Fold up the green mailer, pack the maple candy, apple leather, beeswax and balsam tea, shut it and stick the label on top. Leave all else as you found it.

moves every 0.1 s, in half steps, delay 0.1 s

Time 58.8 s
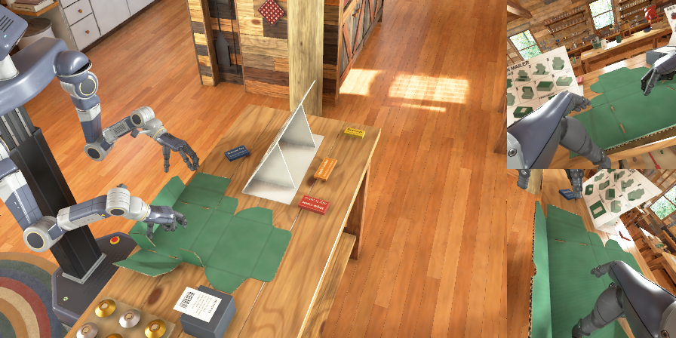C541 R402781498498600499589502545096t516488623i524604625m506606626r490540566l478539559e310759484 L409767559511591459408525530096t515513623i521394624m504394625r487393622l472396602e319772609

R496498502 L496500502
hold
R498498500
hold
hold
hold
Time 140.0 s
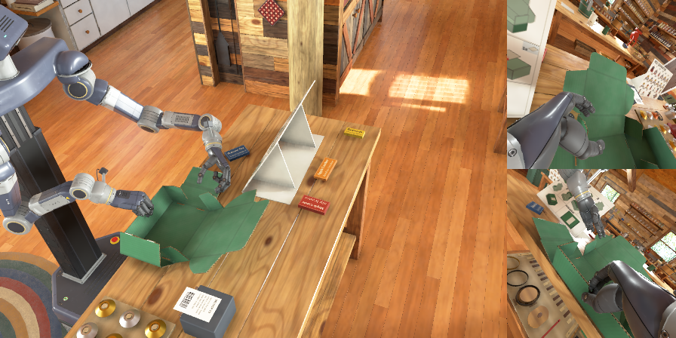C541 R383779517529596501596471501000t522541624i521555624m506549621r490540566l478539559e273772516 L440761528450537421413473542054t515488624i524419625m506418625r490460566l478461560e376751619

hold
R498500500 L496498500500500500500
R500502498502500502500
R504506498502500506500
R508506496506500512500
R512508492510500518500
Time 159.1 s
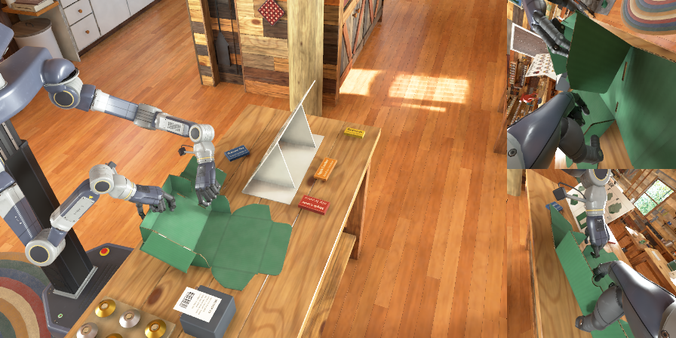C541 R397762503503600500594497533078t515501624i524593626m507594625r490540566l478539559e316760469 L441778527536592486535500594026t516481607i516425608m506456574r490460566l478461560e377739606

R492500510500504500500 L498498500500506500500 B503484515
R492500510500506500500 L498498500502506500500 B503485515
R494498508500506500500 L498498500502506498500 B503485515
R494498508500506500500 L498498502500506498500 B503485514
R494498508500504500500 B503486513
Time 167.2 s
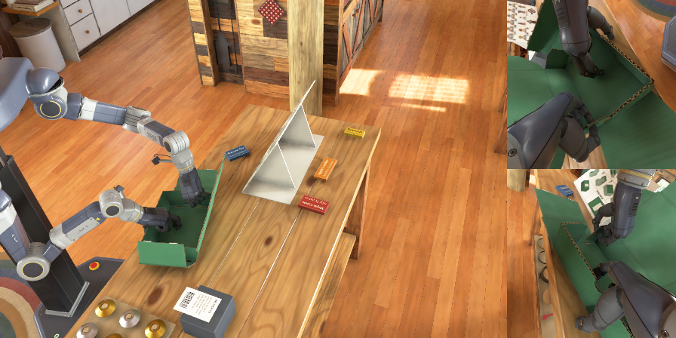C541 R396789505503600501594497535080t515500624i523593625m507598624r490540563l479539556e306769465 L428781532532590529506468594000t519464607i519449607m506456566r490458560l479459555e370737600

Rt500507500i500497500r500501498 Lm499498510r498499509l499500508
Rt500506500m499496501 Lm499497510r498499509l500500508
Rt500505500i500498500r500501501l500500501 Lm500497510r499498509l500499508
Lm500496510r500497509l500498508
Rt500505501r499500502l500499502 Lm500495510r500496509l500497508
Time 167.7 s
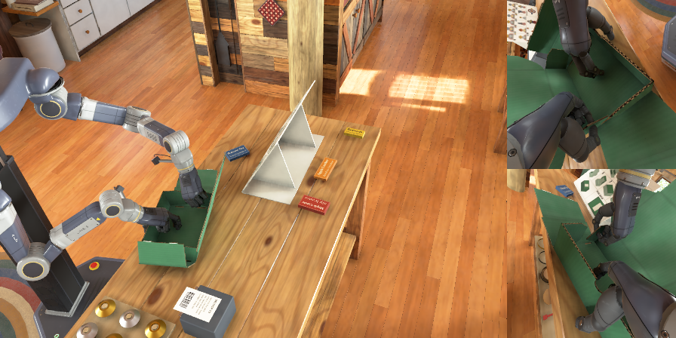C541 R396789505503600501594497535080t515500624i523593625m507598624r491541561l479540555e306769465 L428781532532590529506468594000t519464607i519449607m505453581r488457574l478459567e370737600

Lm500494510r500495509l500496508
Rt500504501r500500502l500500502 Lm500493509r500494509l500495508
Lm500492509r500493509l500494508
hold
Rr500500501
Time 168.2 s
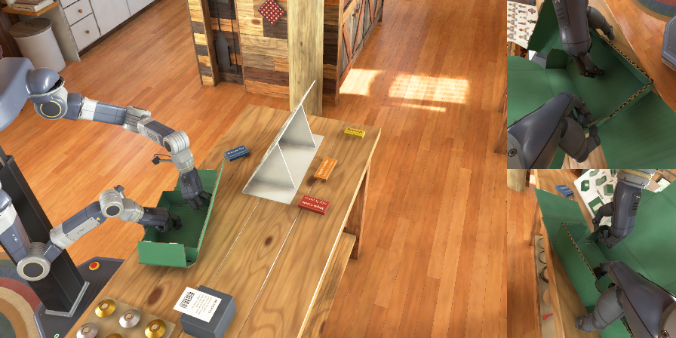C541 R396789505503600501594497535080t515500624i523593625m507598624r490541564l478540558e306769465 L428781532532590529506468594003t519464607i519449607m505443597r488448589l476453581e370737600

Lm500508501r501508501l502506500
Lm500499505r500499505l500499504
Rm499497501 Lm500489508r500490508l500497505
Lm500488508r500490508l500491507
Rl501499501 Lm500487507r500489507l500490506
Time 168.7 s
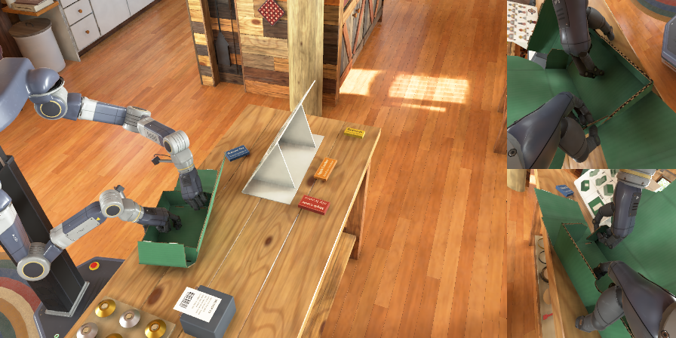C541 R396789505503600501594497535080t515500624i523593625m507598624r490541564l478540558e306769464 L428781532532590529506468594006t519464607i519449607m505437605r488443597l477450587e370737600

Lm500486506r500488506l500490506
Lm500486505r500488506l500493505
Lm500488504r500492505l500495504
Lm499492504r500495504l500496503
Lm499494504r500496504l500496503
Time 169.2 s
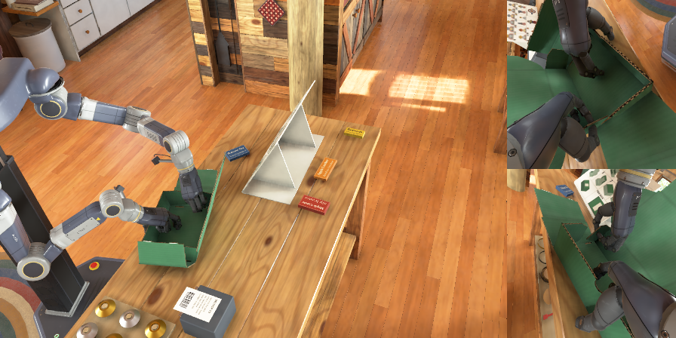C541 R396789505503600501594497535080t515501624i523593625m507598624r490541564l479539559e306769464 L428781532532590529506468594016t518464608i519449608m505417615r488428607l477438595e370737600

hold
hold
hold
hold
Lm500497503r500503504l499507503
Lm500495503r500496504l500506502
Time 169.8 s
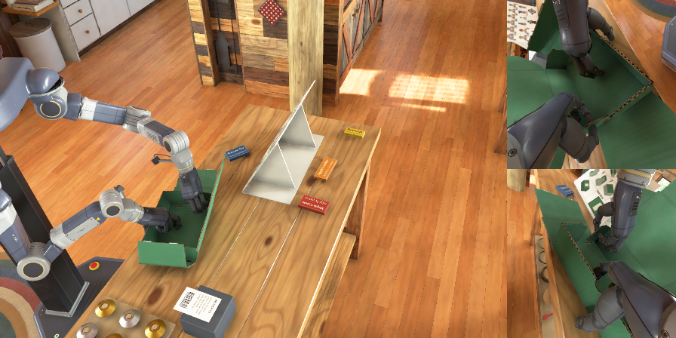C541 R396789505503600501594497535080t515501624i523593625m507598624r490541565l479539559e306769464 L428780532532590529506468594018t518463608i519448608m504412618r488424610l476435598e370737600

Lm500494503r500494503l501497503
Lm500494502r500491503l501489503
Lm500494502r500494503l500489503
Lm500494502r500495503l500492502
Lm500494502r500495502l500494502
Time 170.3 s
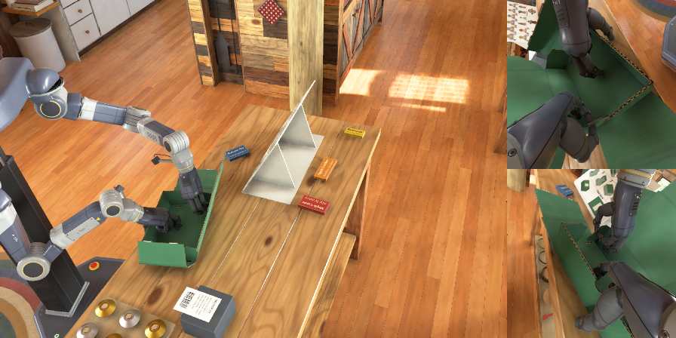C541 R396789505503600501594497535080t515501624i523593625m507598624r490541565l479539559e306769464 L428780532532590529506468594023t518463608i519448608m504402623r488416617l477429603e370737600

Lm500494502r500495502l500495502
Lm500494501r500495502l500495501
hold
hold
L492508508504492502500
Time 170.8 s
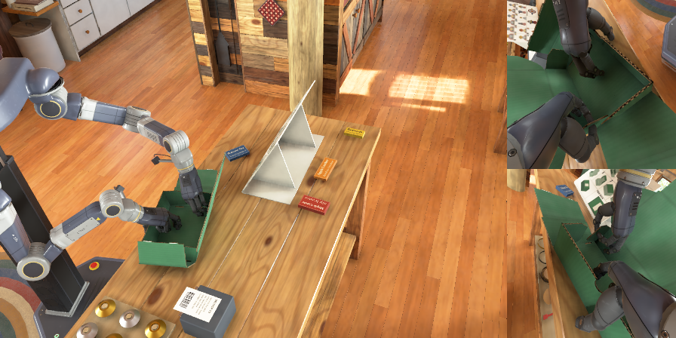C541 R396789505503600501594497535080t515501624i523593625m507598624r490541565l479539559e306769464 L428780532532590529506468594027t518463608i519448608m504394625r488408620l476421605e370737600

L486512514506484504500
L484514514508488504500
L484516510508494502500
L486520506
L490522506504498502500
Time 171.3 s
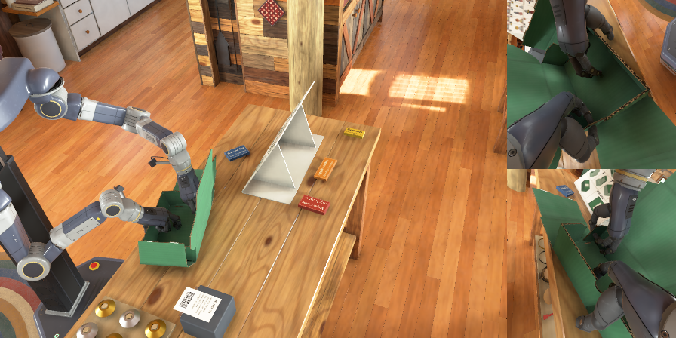C541 R396789505502600501594497535079t514501624i524593625m507598624r490541565l479539559e306769464 L425783533529589534500464593028t518463608i519448607m504394625r488408620l476421605e368739601

L494522504
L498520504r500494501l499496501
L500520506m501499501
Lm503497501r500494501l499496501
Lm504497502r500495501l500496501
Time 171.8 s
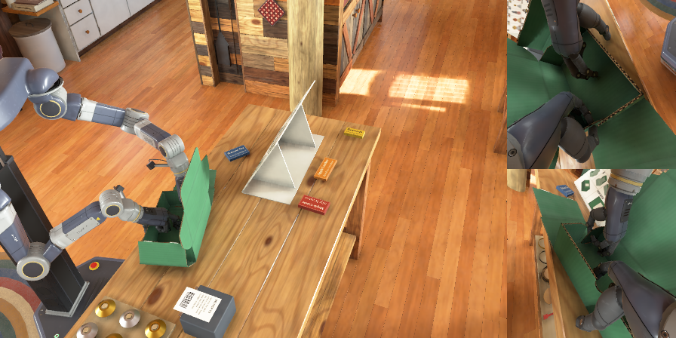C541 R396789505502600501594498535079t514501624i524593625m507599624r490541565l479539559e306769464 L424784533529590533499465594027t519463608i519448607m503395625r488403621l476417606e367740601

Lm505496502r500495501l500496500
Lm505495501r500495500l500495500
hold
hold
R494520498i500498501
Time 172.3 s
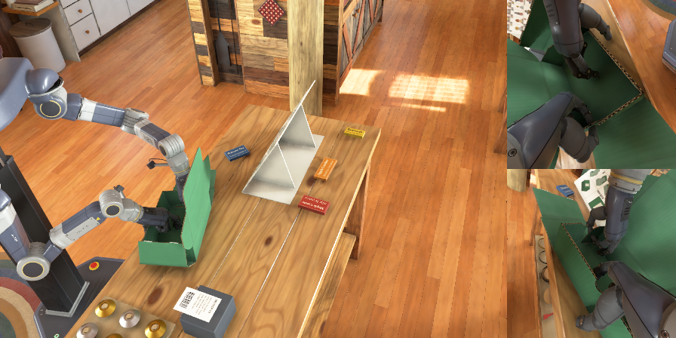C541 R396789505502600500594498535079t514501624i524593625m507599624r490541565l479539559e306769464 L424784533530590532499466594027t518463608i519448607m505395627r488396621l475410607e367740601

R496506498t501499500i500502501m499499501r500500501
R498492500498500504500t501490500i500504502m499503502l500500501
R500476502500500498500t500485498i500510499m499506501r500500501
R500454502i500509498
R498438502
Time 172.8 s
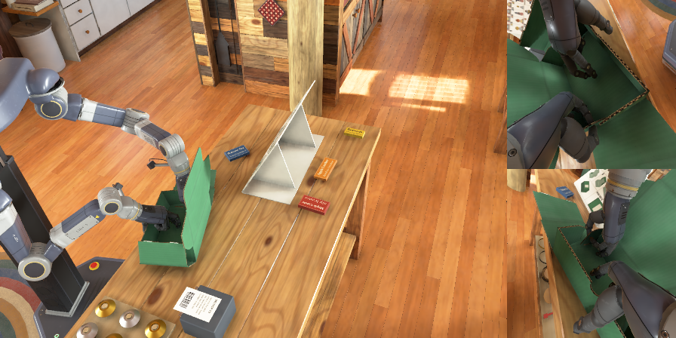C541 R395784505502600500594498535096t515490623i524601626m506605625r490540566l479539560e308768464 L424784533529590532499466594026t518463608i519448606m505396627r488396621l475410607e367740602

R494428502500500500500e540482481
R494422502
R494414494
R492410484
R489418464504500496500
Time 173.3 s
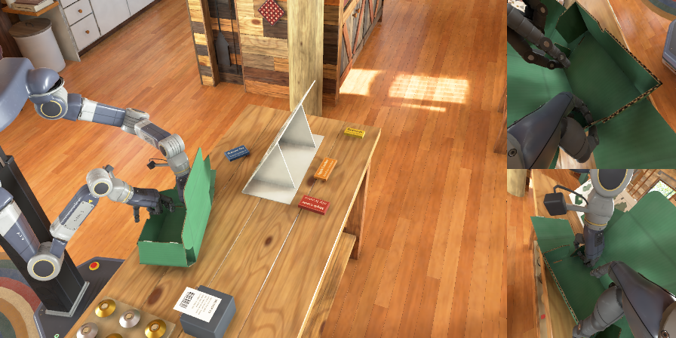C541 R393761503503600500594497535096t515488623i523601626m506606625r490540566l479539560e321762459 L424784533529590532499466594026t518463608i519448606m505395627r488396621l475410607e367740602

R485434442508502492500
R482462420510504488500
R480486408512506484500
R480496402514508482500
R480498402512508482500
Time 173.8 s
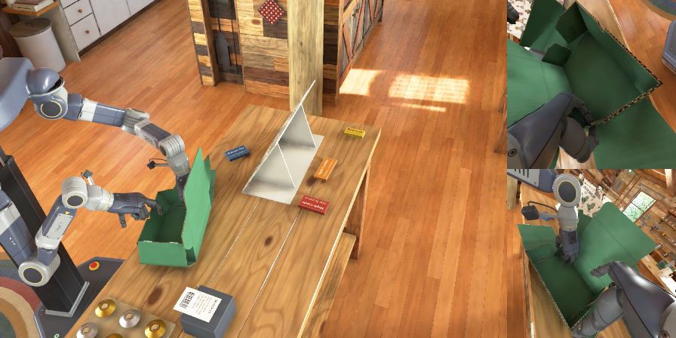C541 R389751482516598511594482529096t515488623i523601626m506606625r490540566l479539560e310766457 L424784533529590533499466594026t518463608i519448606m505395627r488396621l475410607e367740602

R482504402512512484500
R482512404512516486500
R484528412510516486500
R486544424508514486500
R489568454502510486500
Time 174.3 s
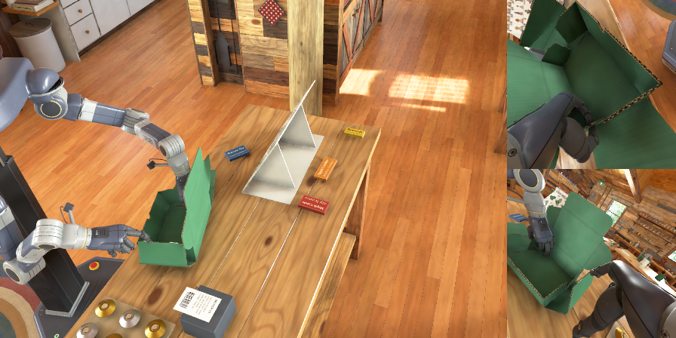C541 R385757457532593518593465515096t515488623i523601626m506606625r490540566l479539560e295771465 L424784533529590533499466594026t518463608i519448606m505396627r488396621l475410607e367740602

R494584488498506488500
R500560514496504492500
R503524528494502496500
R507508542490500496500
R509504554486500496500
